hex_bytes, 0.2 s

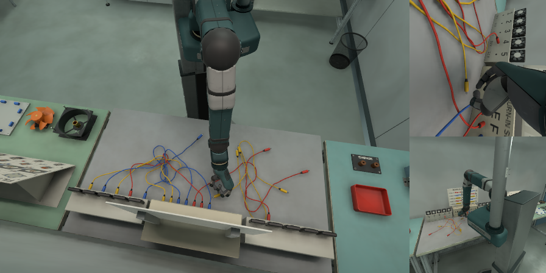R 34 901 185, -47 81 -36, 73 12 -67, 0, tips 17 36 106, 19 57 107, 6 44 70. Base. Camera 943, -1 90 44, 100 1 0

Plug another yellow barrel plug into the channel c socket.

82F7E47FC7D58508FAD3B8007D07FF7FD8397FD800800800800800800
